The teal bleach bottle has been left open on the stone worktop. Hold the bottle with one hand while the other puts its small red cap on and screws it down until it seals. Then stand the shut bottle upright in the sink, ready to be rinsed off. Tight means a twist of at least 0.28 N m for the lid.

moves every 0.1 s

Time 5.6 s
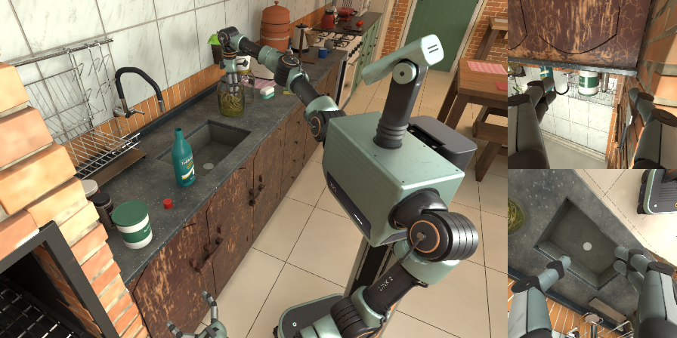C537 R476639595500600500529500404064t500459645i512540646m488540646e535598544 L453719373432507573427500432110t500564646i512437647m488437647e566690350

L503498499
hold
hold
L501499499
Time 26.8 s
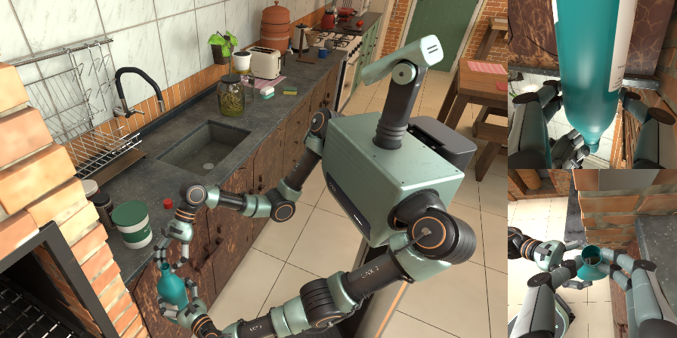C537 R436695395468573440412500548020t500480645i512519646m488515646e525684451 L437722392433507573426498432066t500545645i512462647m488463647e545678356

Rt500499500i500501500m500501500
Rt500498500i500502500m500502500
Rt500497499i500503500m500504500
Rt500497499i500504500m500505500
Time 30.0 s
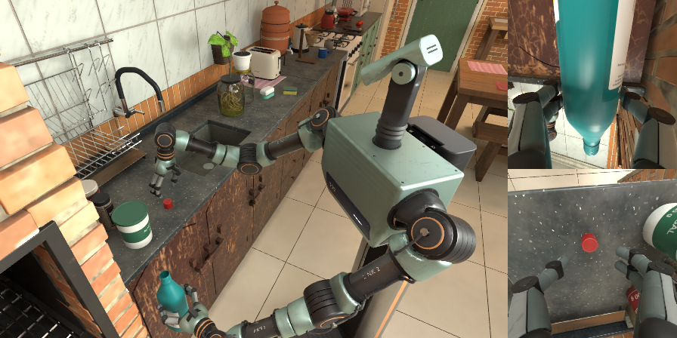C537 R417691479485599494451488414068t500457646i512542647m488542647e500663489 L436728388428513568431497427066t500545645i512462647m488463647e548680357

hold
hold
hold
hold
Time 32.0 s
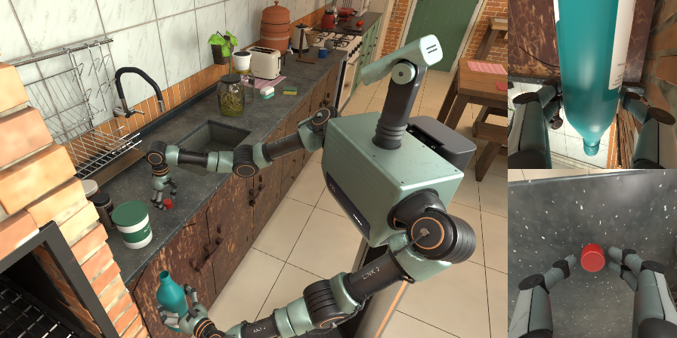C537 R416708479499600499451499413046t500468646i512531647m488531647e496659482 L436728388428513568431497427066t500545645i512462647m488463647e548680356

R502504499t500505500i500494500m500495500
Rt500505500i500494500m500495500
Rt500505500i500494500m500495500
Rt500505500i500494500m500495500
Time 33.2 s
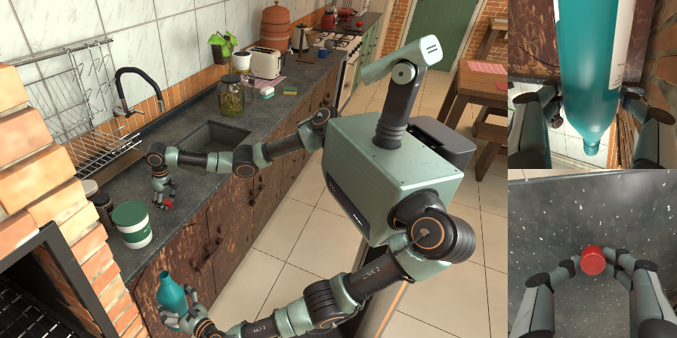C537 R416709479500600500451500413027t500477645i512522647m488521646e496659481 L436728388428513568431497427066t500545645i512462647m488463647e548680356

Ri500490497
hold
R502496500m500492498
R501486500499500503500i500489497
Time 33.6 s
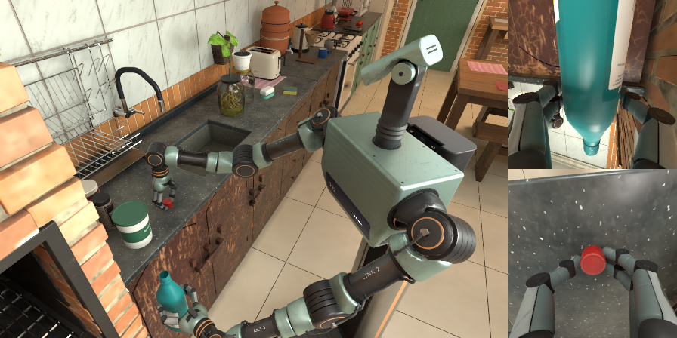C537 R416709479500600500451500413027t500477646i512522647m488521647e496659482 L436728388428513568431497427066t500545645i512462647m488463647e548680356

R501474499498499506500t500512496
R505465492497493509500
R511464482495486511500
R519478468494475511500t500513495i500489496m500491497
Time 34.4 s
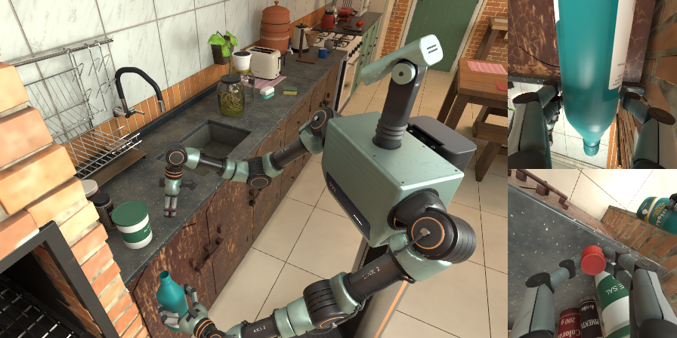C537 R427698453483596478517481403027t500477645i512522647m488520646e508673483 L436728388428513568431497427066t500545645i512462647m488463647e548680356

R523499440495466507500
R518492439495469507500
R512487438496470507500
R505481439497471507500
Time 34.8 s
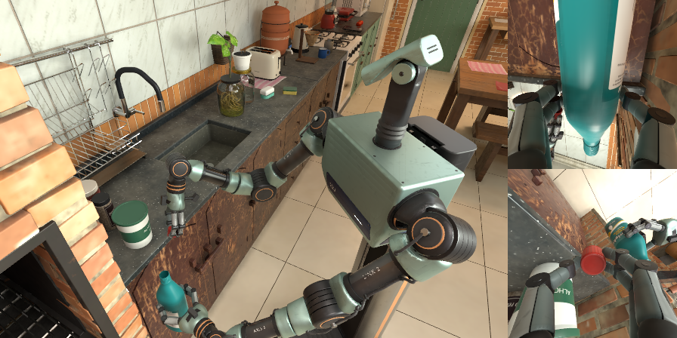C537 R433695428485593466559480421027t500477645i512522647m488520646e510677469 L436728388428513568431497427066t500545645i512462647m488463647e548680356

R501479438499469506500
R496478442502466506500
R492478446504463507500
R493483455507462506500
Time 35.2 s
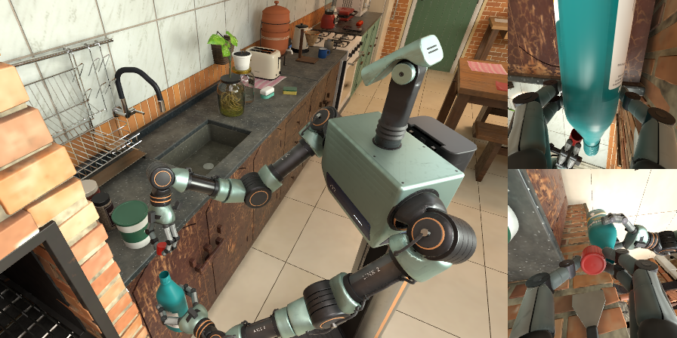C537 R430686404495593464590488458027t500477645i512522647m488520646e503666450 L436728388428513568431497427066t500545645i512462647m488463647e548680356

R497489464509463505500
R502494472510466503500
R506498478511470502500
R510502484511476501500
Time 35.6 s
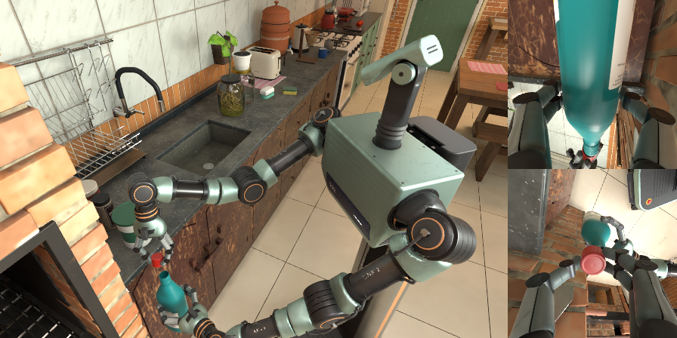C537 R430685394506598479600494502027t500477645i512522647m488520646e498650438 L436728388428513568431497427066t500545645i512462647m488463647e548680356

R512504488510481500500
R511505492507486500500
R509503495505491500500
R506501498503495500500
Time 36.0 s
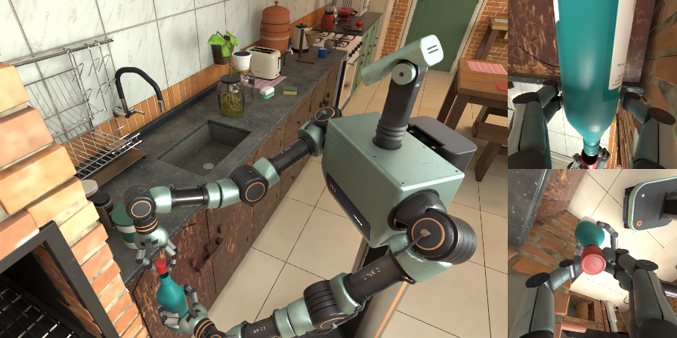C537 R434688390510599490598492519027t500477645i512522647m488520646e498645433 L436728388428513568431497427066t500545645i512462647m488463647e548680356

hold
hold
hold
hold
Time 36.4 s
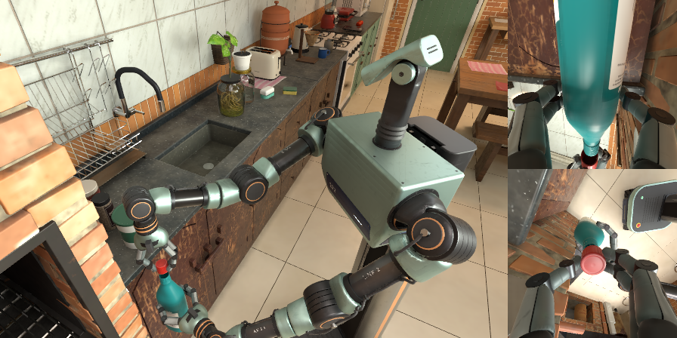C537 R434688390510599491598492520027t500477645i512522647m488520646e498644432 L436728388428513568431497427066t500545645i512462647m488463647e548680356

hold
hold
hold
hold
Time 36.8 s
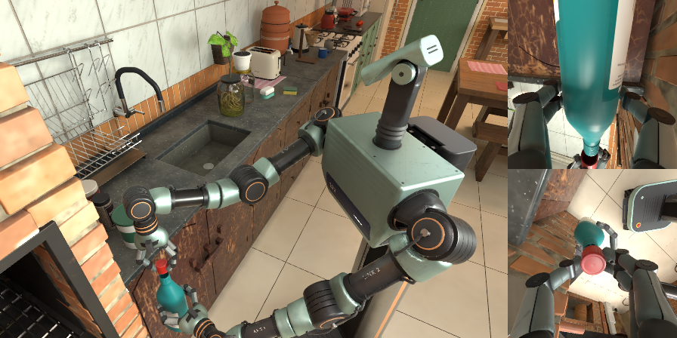C537 R434688390510599491598492520027t500477645i512522647m488520646e498644432 L436728388428513568431497427066t500545645i512462647m488463647e548680356

hold
hold
R503499502
hold
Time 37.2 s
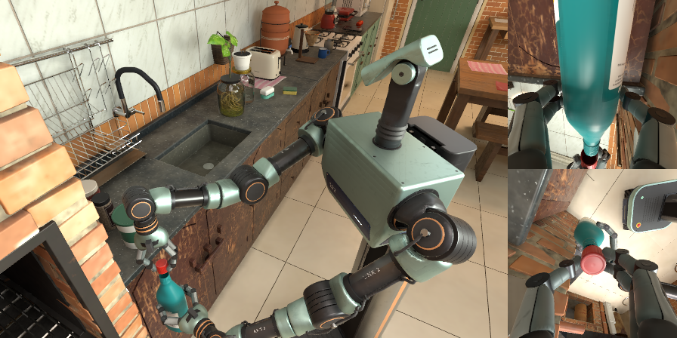C537 R434688391510599491598492520027t500477645i512522647m488520646e498644432 L436728388428513568431497427066t500545645i512462647m488463647e548680356

R502499502
hold
R502499501
R502500501
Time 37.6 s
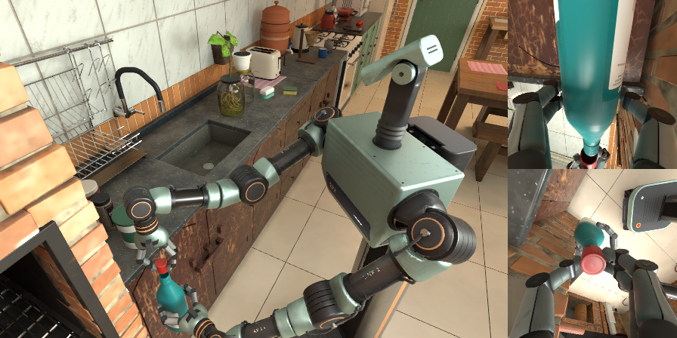C537 R434688391510599491598492520027t500477645i512522647m488520646e498645432 L436728388428513568431497427066t500545645i512462647m488463647e548680356

R499504501496500495500
R496508502492500491500
R495508503490500490500
R499506503492500493500
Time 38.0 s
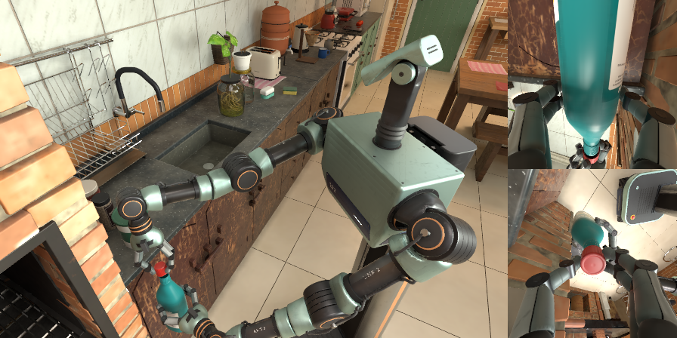C537 R432691391521596481596483521027t500477645i512522647m488520646e493635436 L436728388428513568431497427066t500545645i512462647m488463647e548680356

R502502503495500496500e488459505
R505501502
R506499501499500500500
hold
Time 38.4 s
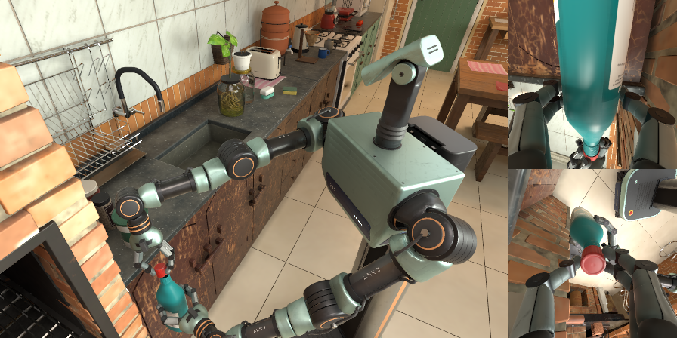C537 R432693391523595478596482522027t500477645i512522647m488520646e491625437 L436728388428513568431497427066t500545645i512462647m488463647e548680356

hold
hold
R505499502
hold
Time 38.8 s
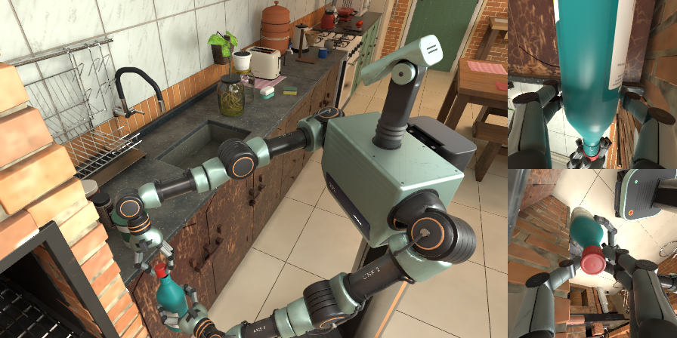C537 R432693391523595478596482522027t500477645i512522647m488520646e490624437 L436728388428513568431497427066t500545645i512462647m488463647e548680356

hold
hold
hold
hold
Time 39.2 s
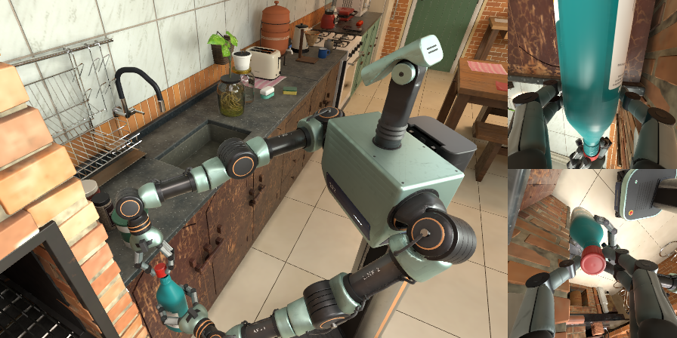C537 R432693391523595478596482522027t500477645i512522647m488520646e490624437 L436728388428513568431497427066t500545645i512462647m488463647e548680356

R505497502e503528501 L504497500
R508496503501500501500 L506497501
R512497504 L507497501
R511496503501501501500 L507496502
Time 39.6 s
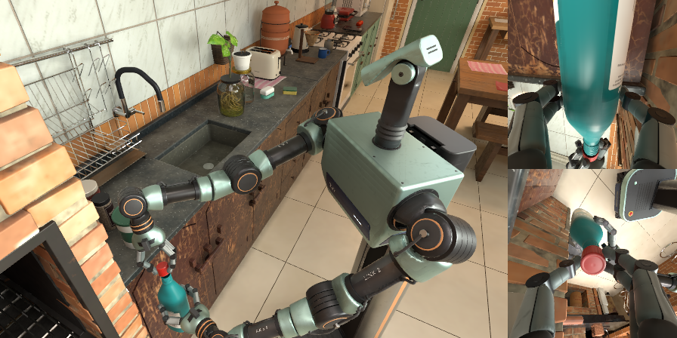C537 R433692391522595479596482521027t500477645i512522647m488520646e494639437 L437728388428513568431497427066t500545645i512462647m488463647e550682357

R509497502 L506496501
L505497501
R504498501
hold
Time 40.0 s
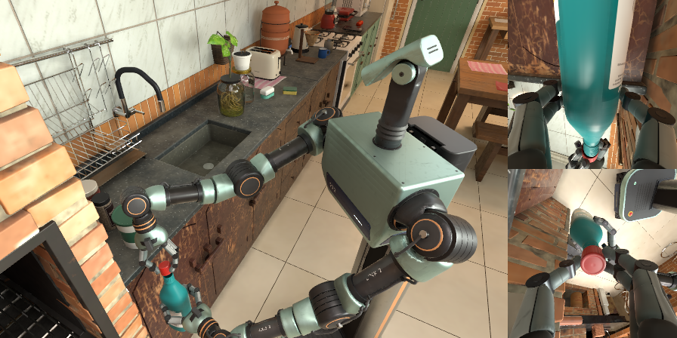C537 R435692392522595479596483521027t500477645i512522647m488520646e495643437 L439728388428513568431497427066t500545645i512462647m488463647e552683358

hold
R501500501499499499500
R501501500498499498500
R502502500498500498500
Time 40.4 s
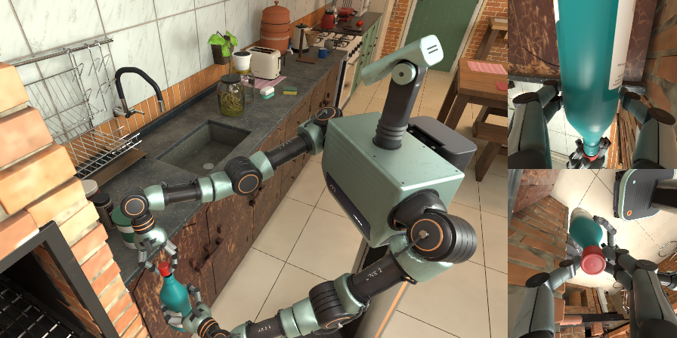C537 R435692392524595478596481522027t500477645i512522647m488520646e494640438 L439727388428513568431497427066t500545645i512462647m488463647e552683358

R504503499
R506502498
R508500497501500501500
R507499497503500504500
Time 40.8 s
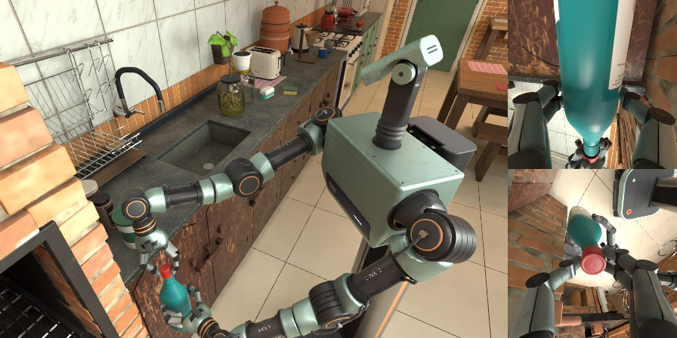C537 R436694390524595478596481521027t500477645i512522647m488520646e495642437 L439728388428513568431497427066t500545645i512462647m488463647e552683358

R506499497506500507500
R506501498509500510500
R505501498511501512500
R504502499510501511500
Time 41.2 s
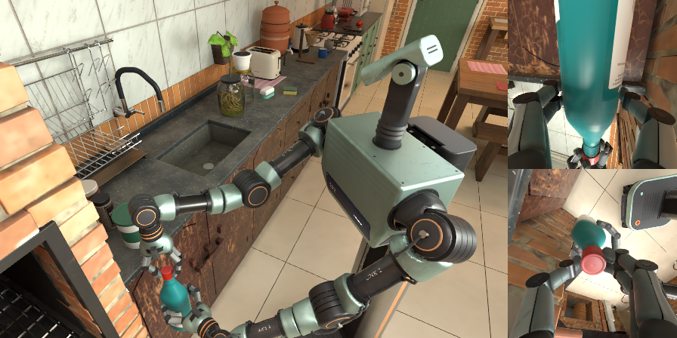C537 R437694389510599490598492519027t500477645i512522647m488520646e500649432 L439728388428513568431497427066t500545645i512462647m488463647e552683358

R503501500508500508500
R502500501504500505500
R501499502502500502500
R502499501
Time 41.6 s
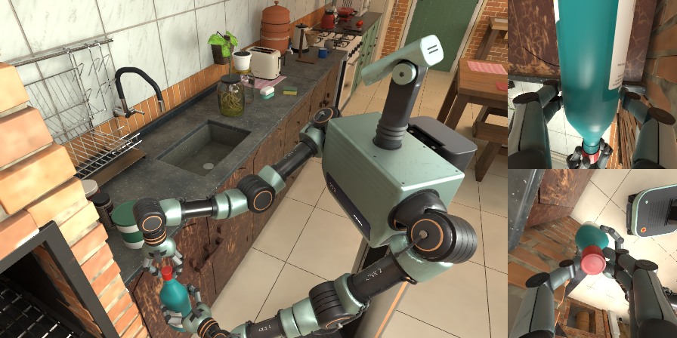C537 R437695390504600496598497518027t500477645i512522647m488520646e504652430 L439728388428513568431497427066t500545645i512462647m488463647e552683358

hold
hold
Rt500513496m500489496
R502501501t500519493i500483495m500484494
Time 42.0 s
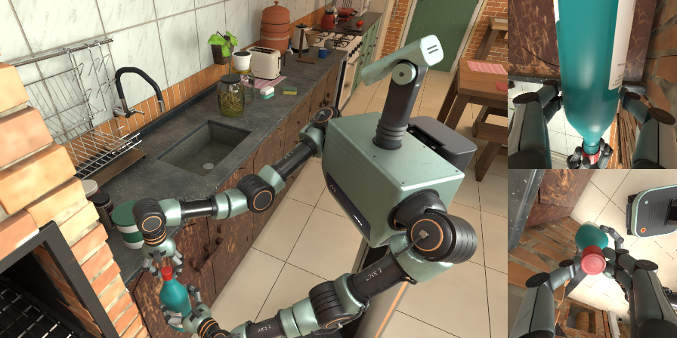C537 R437695390504600496598497518027t500477645i512522647m488520646e503651430 L439727388428513568431497427066t500545645i512462647m488463647e552683358

R502504501t500522491i500481493m500482493
R502507501
R501508501
R501506501
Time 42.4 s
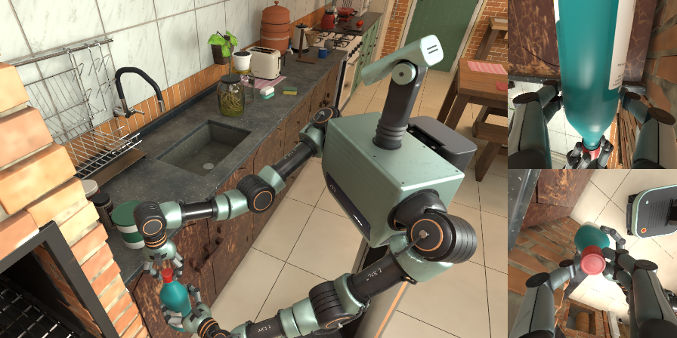C537 R436698390504600496598496518026t500478645i512521647m488520646e504652430 L439728388428513568431497427066t500545645i512462647m488463647e552683358

R502504501
R502502501500505500500
R502501501500514500500
R502500501500528499500
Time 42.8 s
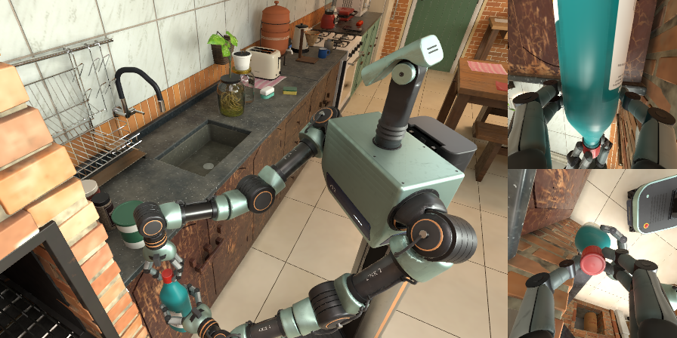C537 R436699390504600495600496506026t500478645i512521647m488520646e504652430 L439728388428513568431497427066t500545645i512462647m488463647e552683358

R502501501500541498500
R502501502501552498500
R502501502501557497500
R502501502501560497500
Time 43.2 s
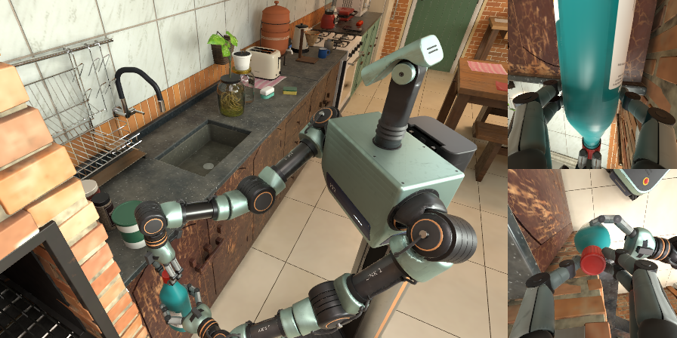C537 R436699390504600494585494447026t500478645i512521647m488520646e504653431 L439728388428513568431497427066t500545645i512462647m488463647e552683358

R502501502501561497500
R502501502501560498500
R503501502501560498500
R503501502501561497500
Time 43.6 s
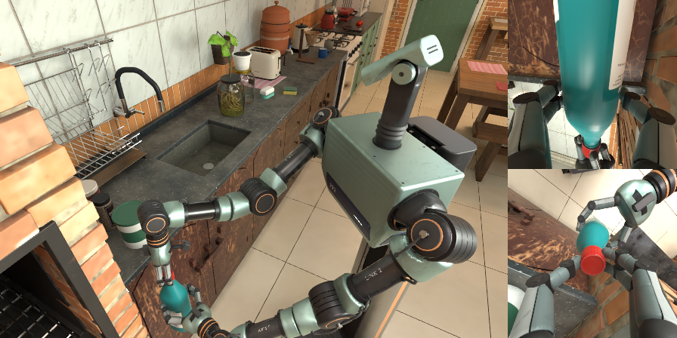C537 R436699390501600493507492401026t500478645i512521647m488520646e505656431 L439728388428513568431497427066t500545645i512462647m488463647e552683358

R503501502501561497500
R503501502501561497500
R503501501501560498500
R503501501501560498500
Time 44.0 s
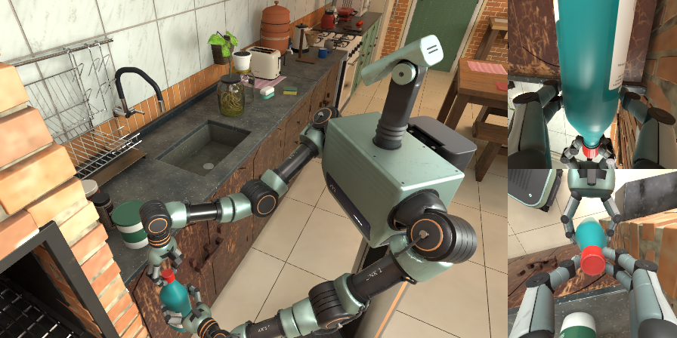C537 R436699390499600494430495429026t500478645i512521647m488520646e507657430 L439728388428513568431497427066t500545645i512462647m488463647e552683358

R503501500500560498500
R503501501500560497500
R503501501501561497500
R503501501501560498500
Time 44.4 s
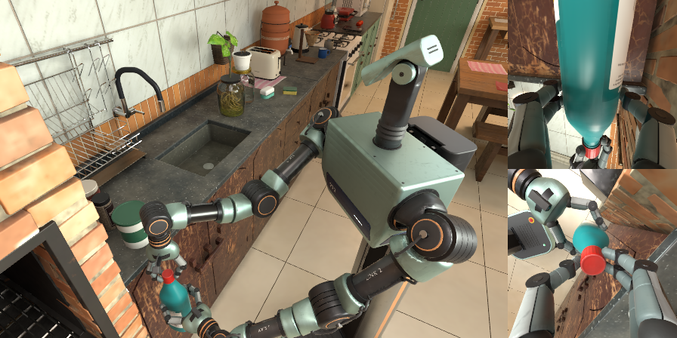C537 R437699390499600496400499504026t500478645i512521647m488520646e507657430 L439728388428513568431497427066t500545645i512462647m488463647e552683358

R503501500501561498500
R502501500501561498500
R502501500501560498500
R502501500501557498500
